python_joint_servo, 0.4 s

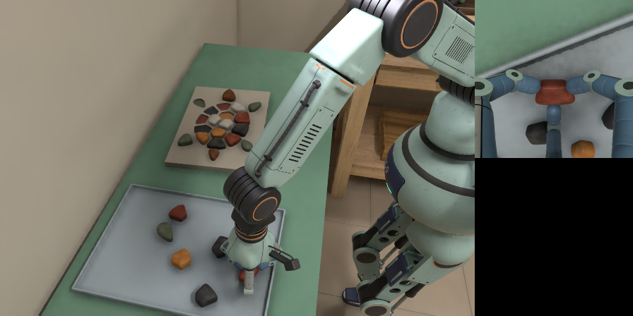R joints -36 48 90 -4 39 8, 447 332 16, 0 -1 -100, 85 52 0, 32, tips 0 -26 132, 21 12 133, -20 12 132. Torso joints 322. Base. Camera 418 768 765, 9 -72 -69, -99 -10 -1
arm.servo_j([-0.634, 0.844, 1.569, -0.075, 0.678, 0.143])
arm.gripper.move(0.032)
arm.move_thumb(0.000, -0.026, 0.132)
arm.move_index(0.021, 0.012, 0.133)
arm.move_middle(-0.020, 0.012, 0.132)
torso.move(0.322)
base.move(0.000, 0.000, 0.000)

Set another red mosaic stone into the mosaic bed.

arm.servo_j([-0.635, 0.826, 1.574, -0.074, 0.692, 0.143])
arm.gripper.move(0.017)
arm.move_thumb(0.000, -0.021, 0.131)
arm.move_index(0.016, 0.009, 0.130)
arm.move_middle(-0.015, 0.008, 0.130)
